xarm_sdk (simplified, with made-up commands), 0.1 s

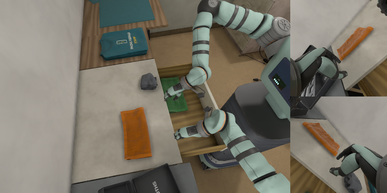R 536 -118 950, 14 0 -99, 99 0 14, 19, tips 13 17 104, 13 61 105, 5 37 63. L 535 80 953, 14 0 -99, -99 -1 -14, 19, tips 13 -18 104, 13 -61 105, 6 -36 63. Base. Camera 691 256 1648, -4 -51 -86, -99 16 -5
right.set_servo_cartesian([536.3, -118.1, 950.0, 171.9, -0.2, 90.0])
right.set_gripper_position(204)
right.move_thumb(12.7, 17.1, 104.5)
right.move_index(13.0, 61.5, 105.3)
right.move_middle(4.8, 36.6, 62.7)
left.set_servo_cartesian([535.3, 79.8, 952.6, -172.2, 0.0, -89.7])
left.set_gripper_position(196)
left.move_thumb(12.6, -17.6, 104.4)
left.move_index(12.9, -61.3, 105.1)
left.move_middle(5.6, -36.2, 62.8)
base.move(0.0, 0.0, 0.0)

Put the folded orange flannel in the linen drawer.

right.set_servo_cartesian([537.5, -115.8, 950.4, 171.9, -0.2, 90.0])
right.move_thumb(12.7, 16.4, 104.8)
right.move_index(13.0, 62.5, 105.3)
right.move_middle(4.7, 36.0, 62.4)
left.set_servo_cartesian([536.5, 82.1, 952.0, -172.2, -0.1, -89.7])
left.set_gripper_position(207)
left.move_thumb(12.6, -17.2, 104.4)
left.move_index(12.9, -61.8, 105.2)
left.move_middle(5.6, -36.2, 62.9)
base.move(0.0, -0.1, 0.0)
